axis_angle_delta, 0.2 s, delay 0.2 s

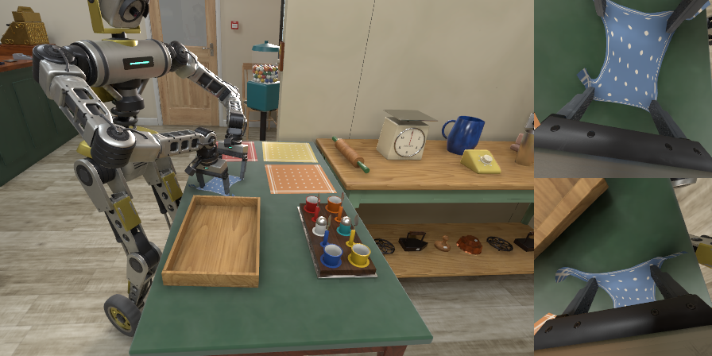R 344 46 15, -2 22 -97, -100 -10 0, 92. L 329 174 15, 1 -23 -97, -100 -6 0, 96. Base. Camera 908 -700 543, -38 80 -46, 89 45 4

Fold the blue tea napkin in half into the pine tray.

right position: 0.0 -1.3 -1.9; rotation: -0.42 0.31 0.85 2.1; gripper: 9.6
left position: -0.4 1.4 -1.6; rotation: 0.39 0.06 0.92 3.0; gripper: 10.2
base: 0.0 0.0 0.0
